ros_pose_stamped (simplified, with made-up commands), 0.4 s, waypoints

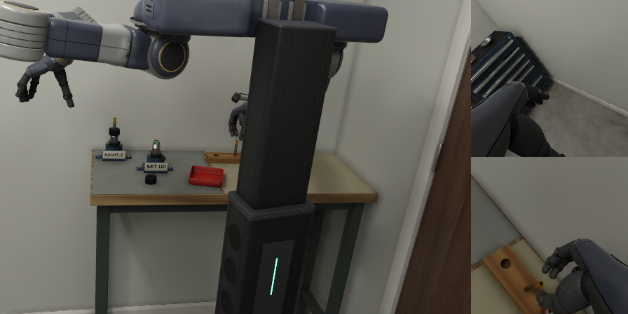R 573 -276 105, 0 0 -100, 99 11 0, 25, tips 15 27 125, 24 67 125, 6 67 125, -10 40 66, -22 39 60. L 360 400 314, 11 -9 -99, -65 -76 0, 96, tips 15 12 123, 21 -106 124, 4 -106 125, -13 -107 122, -28 -104 102. Base. Camera -956 568 704, 81 -45 -37, -44 -89 11
right_pose: {position: {x: 0.5732, y: -0.2765, z: 0.1046}, orientation: {x: -0.669, y: -0.743, z: 0.000, w: 0.001}}
right_gripper: {position: 0.0255}
right_thumb: {thumb_x: 0.0150, thumb_y: 0.0265, thumb_z: 0.1245}
right_index: {index_x: 0.0237, index_y: 0.0672, index_z: 0.1251}
right_middle: {middle_x: 0.0064, middle_y: 0.0669, middle_z: 0.1251}
right_ring: {ring_x: -0.0102, ring_y: 0.0402, ring_z: 0.0665}
right_little: {little_x: -0.0216, little_y: 0.0389, little_z: 0.0599}
left_pose: {position: {x: 0.3605, y: 0.3996, z: 0.3138}, orientation: {x: 0.935, y: -0.347, z: 0.067, w: 0.025}}
left_gripper: {position: 0.0960}
left_thumb: {thumb_x: 0.0150, thumb_y: 0.0120, thumb_z: 0.1231}
left_index: {index_x: 0.0211, index_y: -0.1057, index_z: 0.1242}
left_middle: {middle_x: 0.0040, middle_y: -0.1062, middle_z: 0.1253}
left_ring: {ring_x: -0.0125, ring_y: -0.1069, ring_z: 0.1216}
left_little: {little_x: -0.0282, little_y: -0.1044, little_z: 0.1022}
base: {forward: 0.0000, left: 0.0000, turn_left: 0.000}

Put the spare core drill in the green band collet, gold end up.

right_pose: {position: {x: 0.5740, y: -0.2772, z: 0.0741}, orientation: {x: -0.669, y: -0.743, z: -0.001, w: 0.000}}
right_gripper: {position: 0.0150}
right_thumb: {thumb_x: 0.0150, thumb_y: 0.0320, thumb_z: 0.1245}
right_index: {index_x: 0.0237, index_y: 0.0632, index_z: 0.1251}
right_middle: {middle_x: 0.0064, middle_y: 0.0619, middle_z: 0.1251}
right_little: {little_x: -0.0213, little_y: 0.0389, little_z: 0.0601}
left_pose: {position: {x: 0.3602, y: 0.3996, z: 0.3139}, orientation: {x: 0.935, y: -0.347, z: 0.067, w: 0.024}}
base: {forward: 0.0002, left: 0.0000, turn_left: 0.000}
